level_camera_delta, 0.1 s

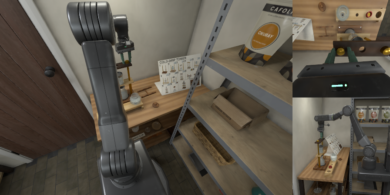R -134 394 709, 0 100 0, -87 1 -50, 38. Base. Camera 1458, 0 73 68, 100 0 0

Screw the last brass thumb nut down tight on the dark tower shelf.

R500500500500447500500 B500500500
